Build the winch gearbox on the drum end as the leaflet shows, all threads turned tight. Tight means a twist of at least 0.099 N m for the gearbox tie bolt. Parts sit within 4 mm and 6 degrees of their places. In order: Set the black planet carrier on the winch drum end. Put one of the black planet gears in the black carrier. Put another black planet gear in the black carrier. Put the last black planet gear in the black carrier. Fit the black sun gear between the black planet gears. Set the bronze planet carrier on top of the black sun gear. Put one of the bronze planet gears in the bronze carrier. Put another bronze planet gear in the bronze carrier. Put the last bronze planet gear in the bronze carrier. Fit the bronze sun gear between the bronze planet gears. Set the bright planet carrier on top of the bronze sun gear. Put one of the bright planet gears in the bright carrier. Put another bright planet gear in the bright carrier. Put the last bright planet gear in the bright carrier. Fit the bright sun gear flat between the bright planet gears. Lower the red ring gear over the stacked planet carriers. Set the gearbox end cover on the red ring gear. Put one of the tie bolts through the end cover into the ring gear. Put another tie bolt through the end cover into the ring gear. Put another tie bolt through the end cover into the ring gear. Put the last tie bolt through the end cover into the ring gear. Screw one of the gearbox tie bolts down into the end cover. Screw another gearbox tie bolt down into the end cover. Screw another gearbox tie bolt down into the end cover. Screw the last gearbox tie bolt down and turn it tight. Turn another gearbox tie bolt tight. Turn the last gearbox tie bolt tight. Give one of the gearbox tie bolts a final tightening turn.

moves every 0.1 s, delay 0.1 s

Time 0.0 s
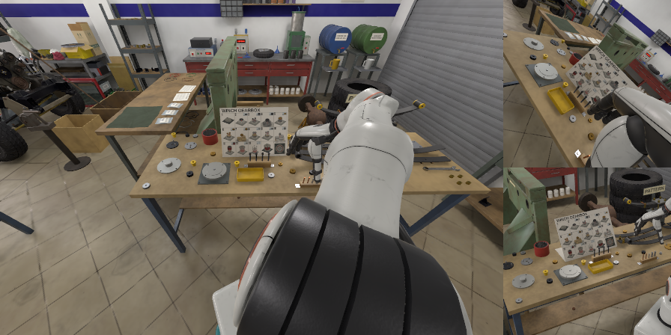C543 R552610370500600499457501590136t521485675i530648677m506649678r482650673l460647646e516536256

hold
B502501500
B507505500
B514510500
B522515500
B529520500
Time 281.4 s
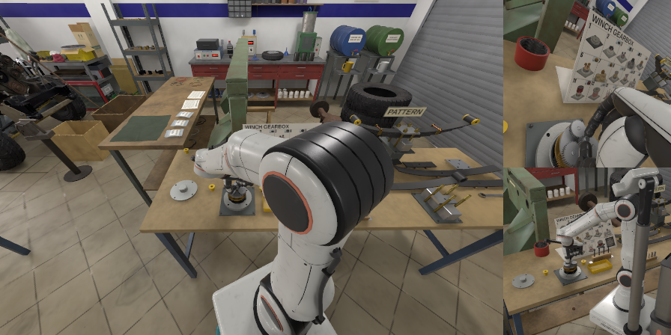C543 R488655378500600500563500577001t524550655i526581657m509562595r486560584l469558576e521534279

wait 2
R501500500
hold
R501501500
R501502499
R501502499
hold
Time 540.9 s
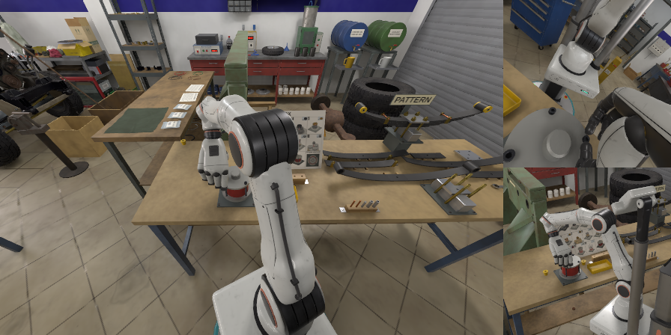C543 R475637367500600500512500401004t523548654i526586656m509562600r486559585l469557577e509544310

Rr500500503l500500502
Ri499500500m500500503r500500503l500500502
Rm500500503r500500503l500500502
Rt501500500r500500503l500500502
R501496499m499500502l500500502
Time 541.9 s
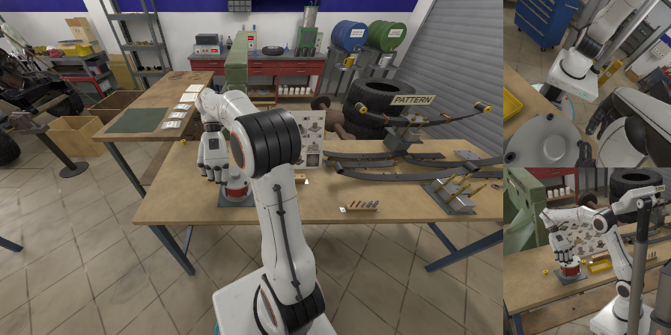C543 R477628369500600500516500401005t524547655i525586656m509561605r486557593l469556583e509544309

R519497518500483499500
R520501519500481499500l500500501
R521500519500481499500l500500501
R521500518501481499500
R520501518501482499500
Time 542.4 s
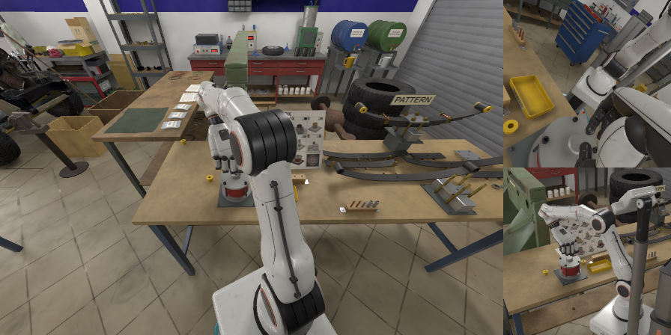C543 R486625378499600499547500412005t524547655i525586656m509562605r486557594l470556584e509545312

R519503518501482498500
R517508516501484498500
R512516510501490499500
R506520505501495500500
R502512501
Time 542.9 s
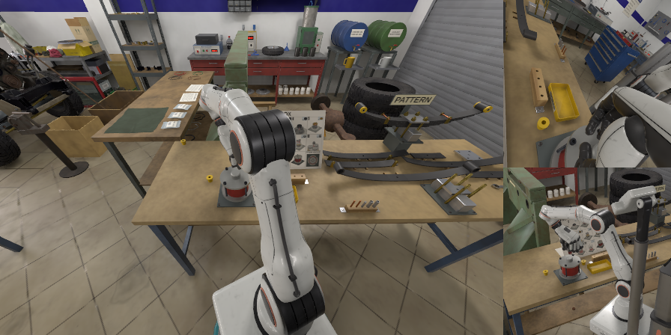C543 R495629387500600500570500429005t524547655i525586656m509562605r486557594l470556585e509546314

R501503499
hold
hold
R501499500500497500500
R502499500500494500500
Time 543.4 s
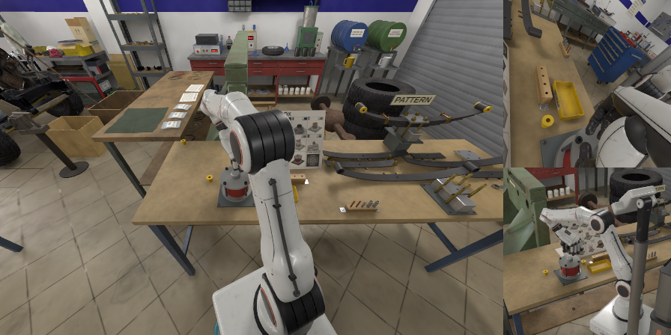C543 R495633387500600500571500430005t524547655i525586656m509562605r486557594l470556585e508546314

R502499499500493500500
R502500499500493500500
R501500499500493499500
R501499499500493500500
R501499499500492500500
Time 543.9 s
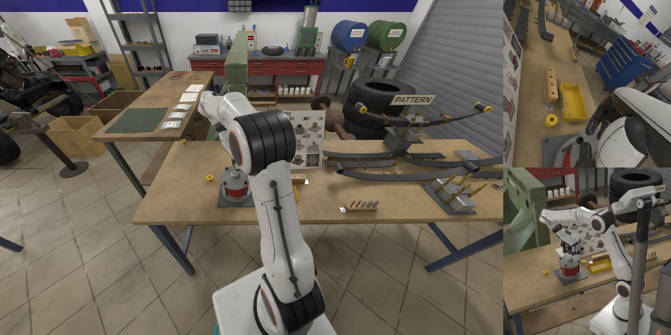C543 R496633387500600500580500439005t524547655i525586656m509562605r486557594l470556585e508545312

R502499499500492500500
R502499500501493500500
R502499500501493500500
R501500499500493500500
R501499499500493500500
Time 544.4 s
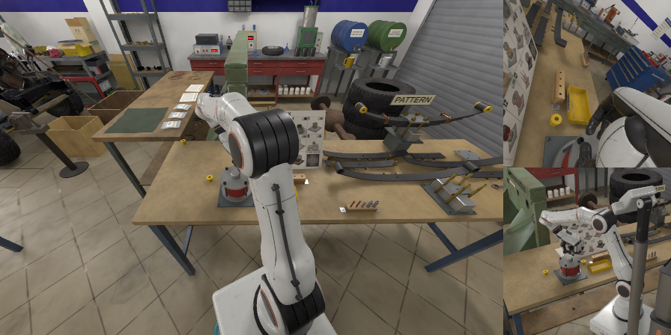C543 R496633388500600500588500452005t524547655i525586656m509562605r486557594l470556585e509544309

R502499499500493500500
R502499499500493500500
R502500499501493500500
R501499500501493500500
R501499499500493500500
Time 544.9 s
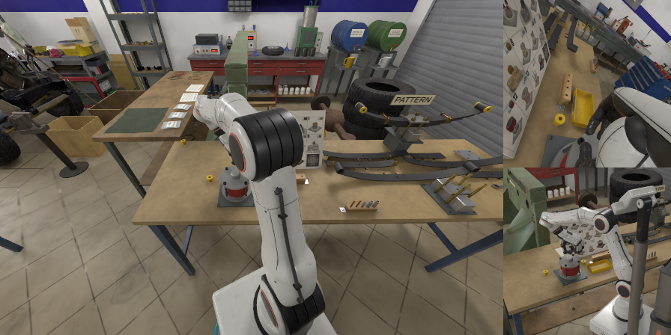C543 R497633388500600500593500464005t524547655i525586656m509562605r486557594l470556585e510542306

R502499499500493500500
R502500500500493500500i501500500
R501499500500493500500
R502500499501493499500
R502501499501493500500i499499500
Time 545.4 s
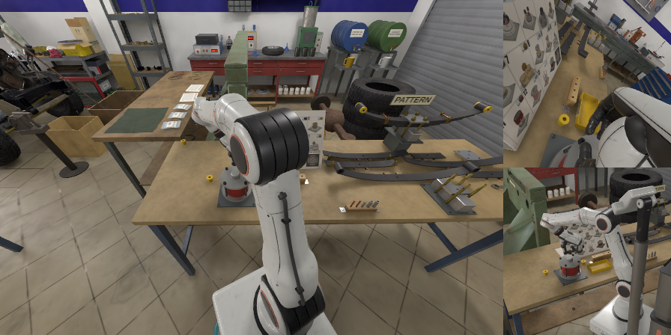C543 R497633388500600499597500477005t524547655i526586657m509562605r486557594l470556585e510541303

R501506499500495500500
R501510499
R500508500
hold
R501499499
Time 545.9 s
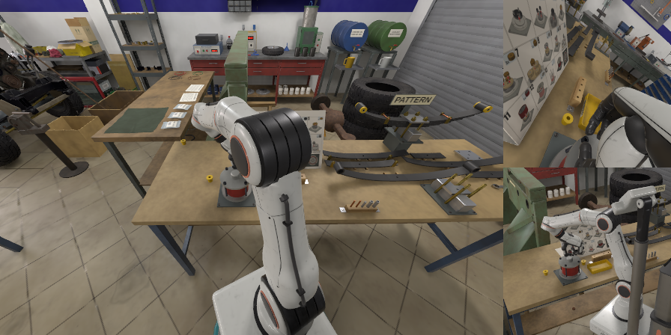C543 R497637388501600500599499484005t524547655i525586657m509562606r486557594l470556585e510540302

Rt500503500i500497500
Rt500505500i501495500
Ri501495500
Rt500499500i501495500
Ri500495500
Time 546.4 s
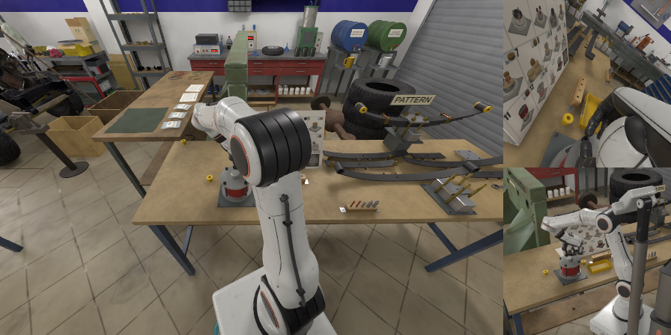C543 R497637388500600500599500484000t524551655i526582657m509562605r486557594l470556585e511540302

Rt500502498i500497498
Rt501511495i501491494m500500496r500500497l500500497
Rt502517492i503485491r500500496l501500496
Rt502513494i503488493m500500495r500500496l501501496
R499500500t502513495i502488494m500500495r500500496l501501496
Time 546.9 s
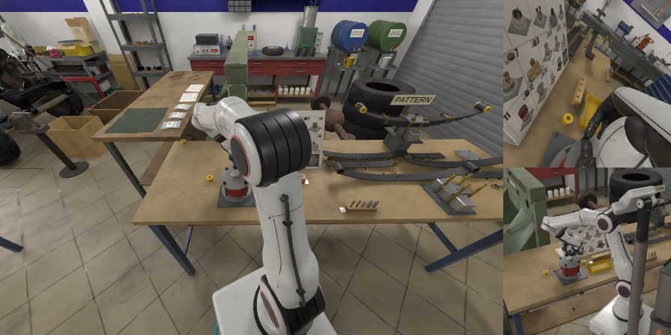C543 R498637388500600500599500484000t524552654i526579656m509562602r486557591l470556582e511540302

R497500502500501500500t502514494i502486493r499500496
R497500502500507500500t503516493i502484491m500500496r499500496l500501497
R498500502500514501500t503516492i503483490m500500496r500501496l500501497
R498501502500518501500i504482489m500500496r500501496l500501497
R498501501500518500500t504516491m500500496r500501496l500501497
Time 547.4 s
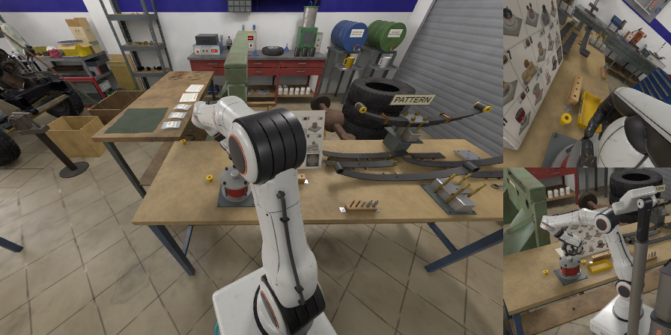C543 R497636389500600500596500473000t523553654i526580657m509562595r486557585l470558577e509542305

R498501501500518500500t505516491m500501496l500501497
R499501502500518500500m500501497r500502498
R499501502500517501500
R499501502500517501500
R499501502500518500500m500501499r499502499l500501499
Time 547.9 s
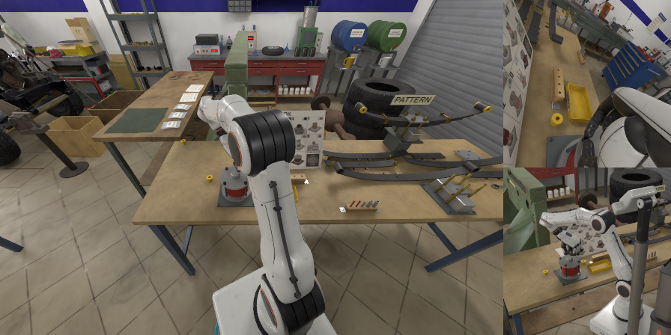C543 R497637389501600500582500443000t522554654i526580657m509563590r486559580l469559573e508546313

R500501503499518500500
R500501503499518501500
R500501503500518501500
R501501503500517500500
R501501503500517500500
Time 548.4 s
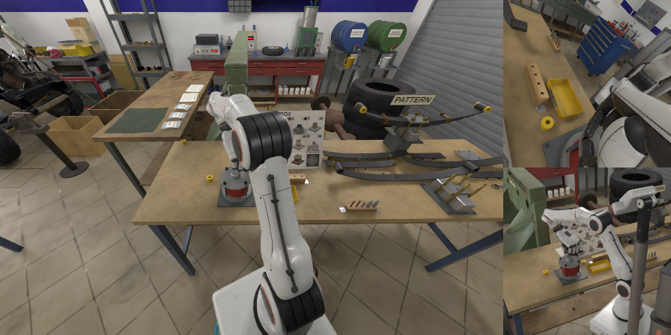C543 R496637389500600500558499419000t522554654i526580657m509564589r486561580l468560572e509549319

R501501503500518501500
R502500503500517501500t507515492
R502500503500510500500
R502500503501503500500
hold
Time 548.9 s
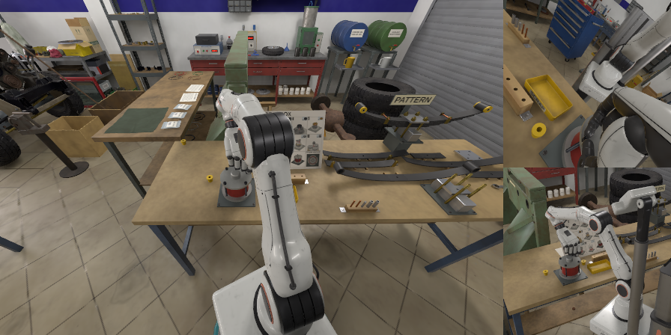C543 R496637389501600499533499405000t522554654i526580657m509564589r486561580l468560572e511551323

hold
R502501501
R502501499t505512494i503486492
Rt502504498i501495497
R502501499t499500500i500501500
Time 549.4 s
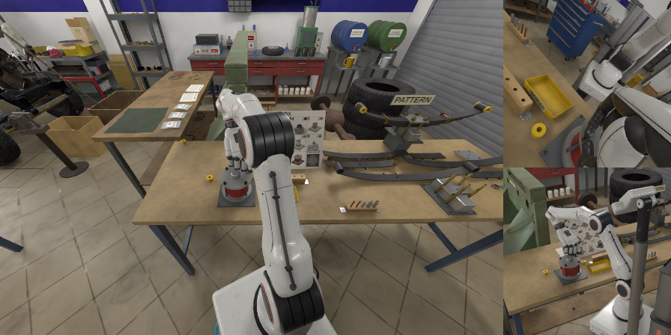C543 R496637389500600500533500405000t523554654i526580657m509564589r486561580l468560572e511551322

Rt499499500i499502500
Rt500498500i499503500
Rt501497500i500503500
Rt501495500i500504500
hold
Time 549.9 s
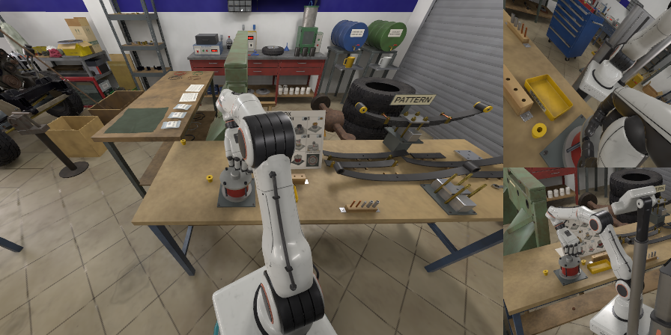C543 R497637389500600500533500405001t522551653i526582657m509564589r486561580l468560572e511551322

Rt500499500i499504501
hold
R501499499500497500500
R501500499500480500500r501500500l499500500
R501500498500462500500
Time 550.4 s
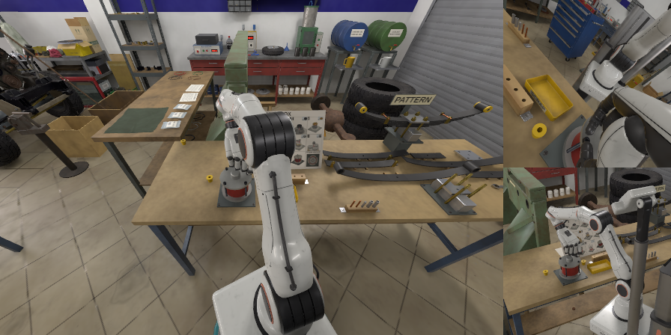C543 R497637389500600500534500406005t523549653i525586657m509564589r486561580l468560572e511551322

R500500497500454500500
R501500498501453499500
R502499499501452499500r499500500l501500500
R501499498500455499500
R501499498501472499500i500500501
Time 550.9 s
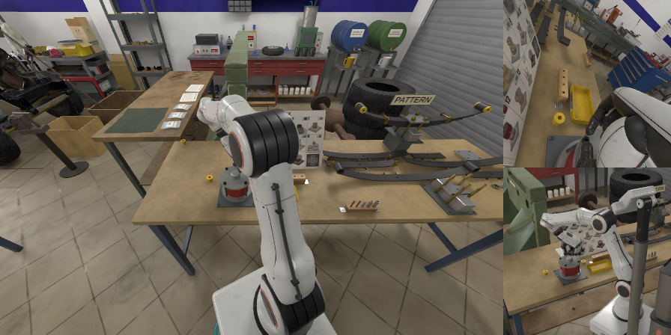C543 R497637388500600500592500460005t523549653i525586657m509564589r486561580l467560572e509543308

Ri500500501
hold
R500499500500500500500t502502501i500496499m500498517r500496514l502496513
Rt502504501i501494499
Ri501494499
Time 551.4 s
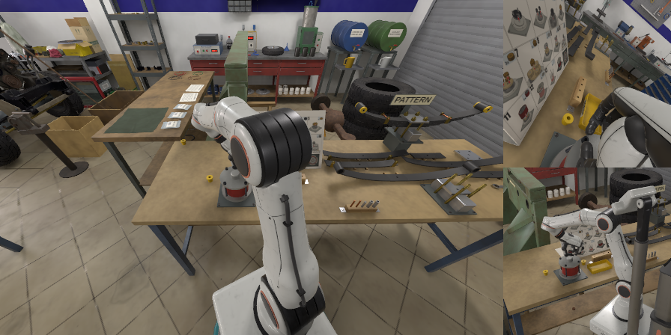C543 R497637388500600500599500484003t523549654i525586657m509563593r486559583l469558575e511540302

Rt500503501i500495500
Rt500498500i500499500
R501500499t501505497i501494496m500500498r500500498l501500498
Rt502512493i503487492m500499495r500500496l501500496
Rt503518491i504483490r500500496
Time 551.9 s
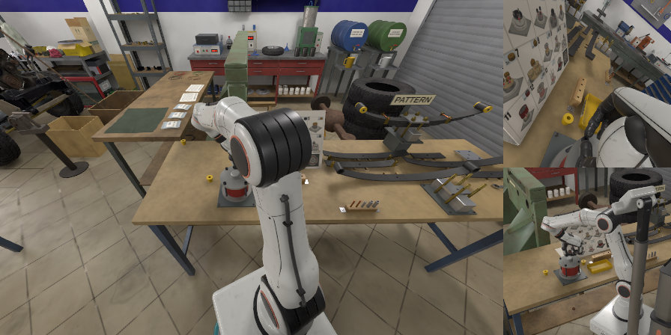C543 R497637388500600500599500484000t524552654i526580656m509562605r486557593l470556584e511540302

Ri503484491m500500495r500500496l501501496
R499499501t502519491i499483491m500500495r500500496l501501496
R498500501500502500500m500500496r500501496
R497500500500508500500t505518490m500500496r500501496l500501497
R498500500500514500500m500500496r500501496l500501497
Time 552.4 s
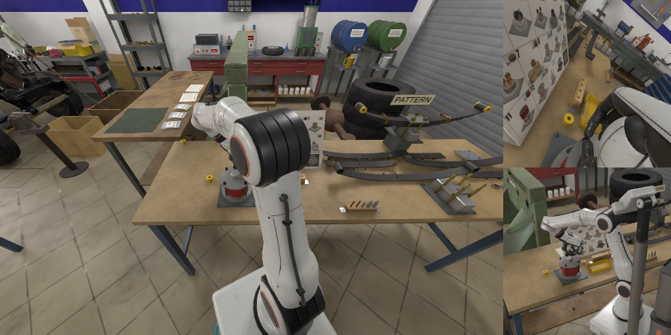C543 R497637389501600500599499483000t522553655i526580657m509561597r486557586l470557578e510541302

R498500500500517501500t505518490i503482489m500500496r500501496l500501497
R498500501500518501500m500501496r500501497l500501497
R499500502500518500500
R500501503499518500500i496482488m500502498r499502498l500501498
R500500503499518501500
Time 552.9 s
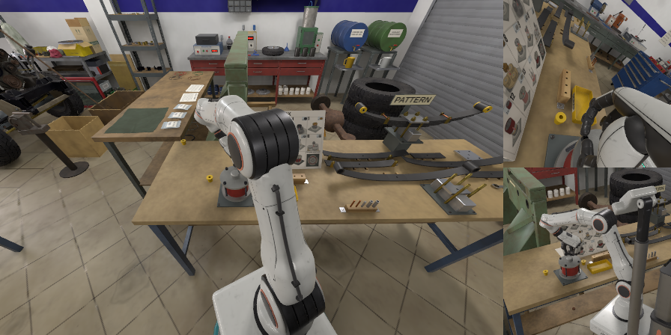C543 R496637388501600500589499454000t523554654i535579657m509562591r486558581l469559573e508544310

R500500502500518501500
R500500501500518501500t508517491m500501499r500502499
R500500501500518501500
R500500501500518500500
R500500502500518500500
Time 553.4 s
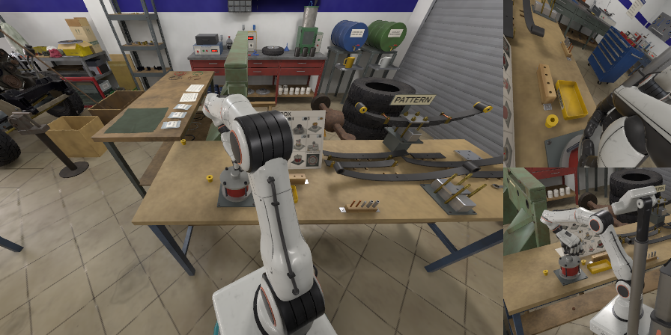C543 R497637389500600500569500428000t522554654i527581657m509564589r486561579l469559572e508548317

R501500502500518501500
R501500502500518501500
R501500502500518500500
R501500502500517500500
R502500502500511501500
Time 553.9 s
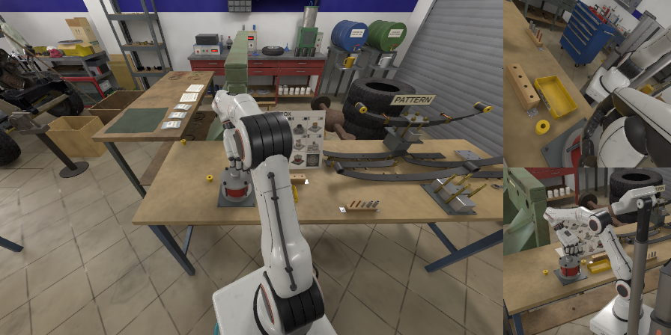C543 R496637389501600500541499409000t522554654i527581657m509565589r486561579l469559572e510551322

hold
hold
R502500500
R501501498t507513493i502485492
Rt502505498i500495498
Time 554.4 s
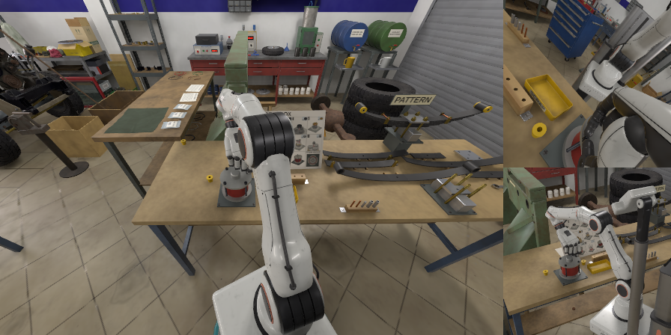C543 R497637389500600500533500406000t522554654i527581657m509565589r486561579l469559572e511551323

Rt499500500i500501500
R502501499t499499500i500502501
Rt500498500i500503500
Rt501498500i500503500
Rt502496500i500505500m500499503r500499502l500499502
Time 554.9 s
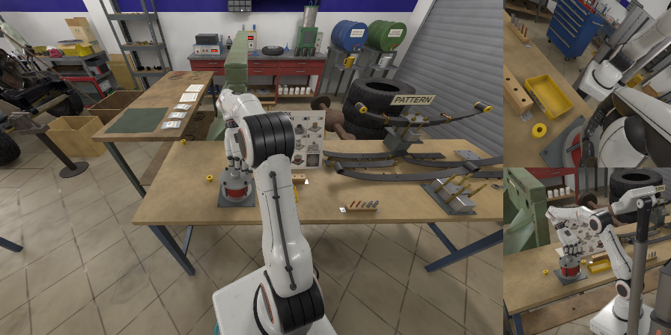C543 R497637389500600500533500405000t521552654i526582657m509565589r486561579l469559572e511551322

Rt502495500i499505500m500499508
Rt503496500m500499508r500497508l501497507
Rt502499500m500500509r500498505l501498504
R500499499500497500500i499501500m500499507r500496506l501498507
R501499498500480500500m500500503r500497505l501499506
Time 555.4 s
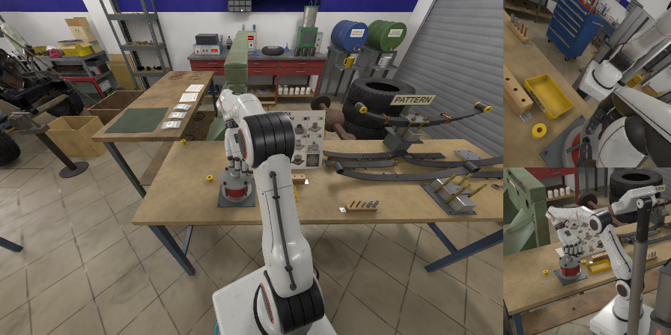C543 R497637389500600500532500405007t524547654i525587656m509563598r486558586l469556578e511551322

R501500498501462500500m499500503
R500499497501454500500i500499500r500500503
R501499498500453499500i500499501m500500503r500501502l500500501
R502499498500453499500m500500502
R502499499501456499500i500498500r500501502
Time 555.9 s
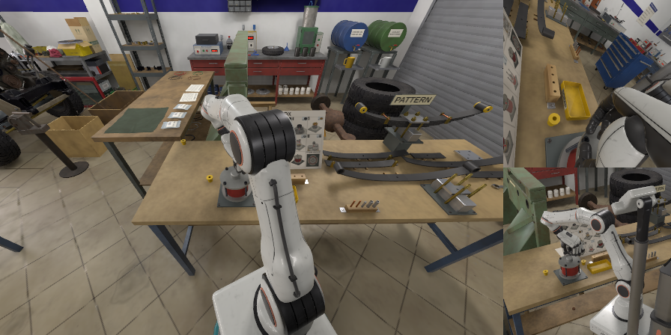C543 R497637388500600500583500445006t525547654i525587656m509562604r486556592l470555584e509545312

R501499498501472499500m500500501
Ri500498500
R500499500i500499500
Rt500502500i500497500
Rt500504500i501495500
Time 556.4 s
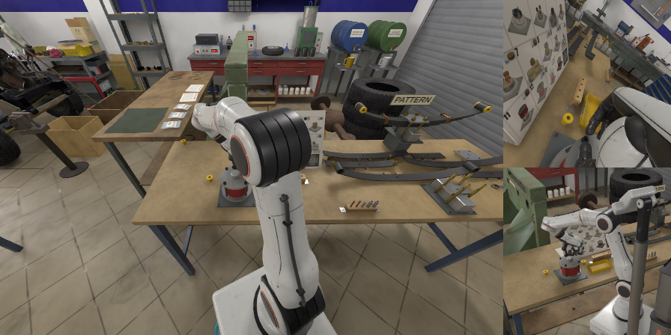C543 R497637388500600500599500484005t525547654i525586657m509562605r486557594l469555584e510540302

Rt500504500i501495500
Rt500504500i501495500
Rt500499500i500499499
Rt501505497i501493496m500500498r500501498l501500499
Rt501512493i502487492m500499495r500500496l501501496
Rt502518491i503483490r500500496
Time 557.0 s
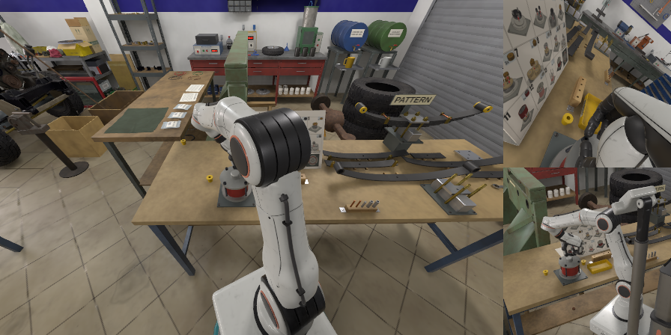C543 R497637388501600500599499484000t525551654i526580656m509562605r486557593l470555584e510540302

R501499500500501500500t502516493i503485492m500500495r500500496l501501496
R501500500500507500500m500500495r500500496l501501497
R500500500500514500500t502511495i502489494r499500496l501501497
R500500500500517500500i502489494m500500496r499501496l500501497
R500500500500518501500t503513494i502487493m500500496r500501496l500500497
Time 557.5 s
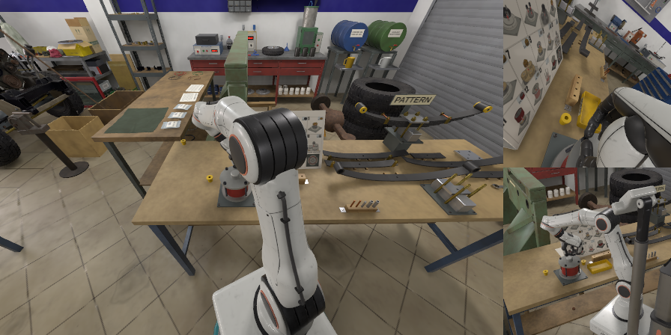C543 R497637388501600500596499473000t523552654i526579656m509562596r486557586l470557578e510542305

R501500500500518501500t504515493i503486493m500500496r500501496l500501497
R501501500500518500500t504517491i503484491m500501496r500501497l500501497
R501501501499518500500t505518491i503484491r499502498
R501501501499518500500m500502498r499502498l500501498
R501501501500518500500
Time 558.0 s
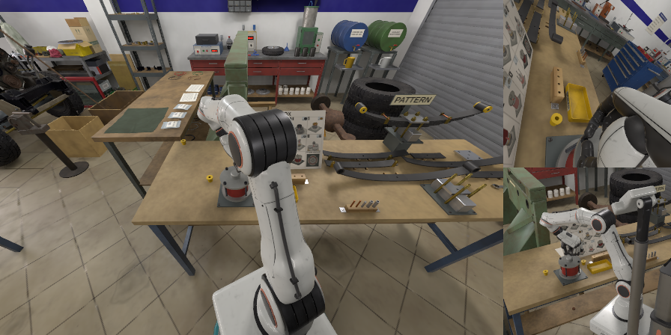C543 R497636388501600500584500446000t522552654i526578656m509562591r486558581l469559574e508545312

R501501501500518501500m500501499r500502499
R501501501500518501500
R501501501500518500500
R502501501500518500500
R502501501500518501500
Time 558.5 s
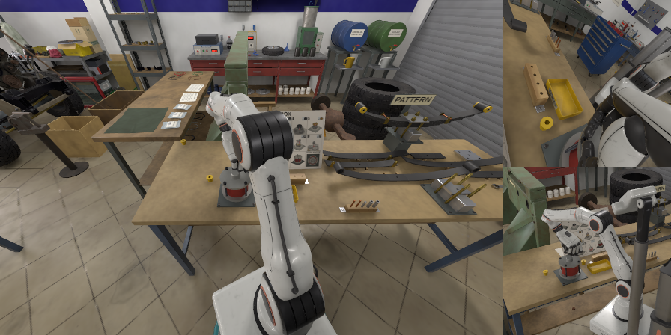C543 R497636388501600500558500419000t521553654i526578656m509564589r486561580l469559572e509549318

R502501502500518501500
R502501502499517500500t509518490
R502501501500511500500
hold
hold
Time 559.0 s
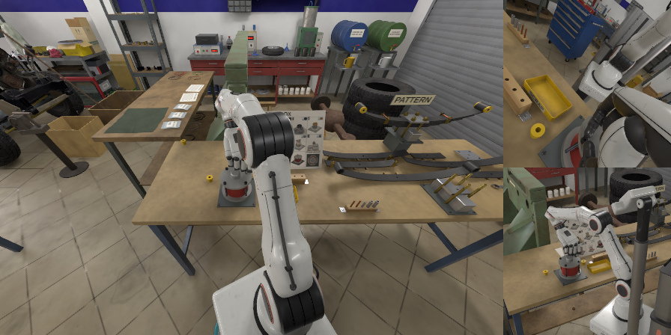C543 R496636388501600500532500405000t520553654i526578656m509564589r486561580l469559572e511551322

hold
Rt505509495i501492496
Rt499500500i500499500
Rt500499500i500501500
Rt500498500i500502500
Rt501497500i500502500
Rt501496500i500503500
